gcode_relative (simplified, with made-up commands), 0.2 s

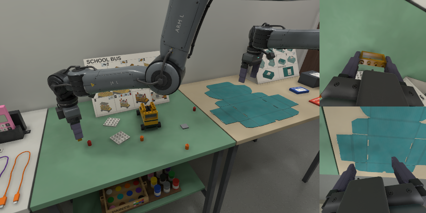R 170 -290 965, 0 0 -100, 0 -100 0, 94. L 385 513 869, 0 0 -100, 100 -6 0, 63. Base. Camera -282 600 1332, 69 -51 -51, -60 -80 0

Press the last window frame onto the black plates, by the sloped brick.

T2 G91 G1 X5.7 Y-54.1 Z11.4 A0.4 B-0.1 C-18.8 S52.6
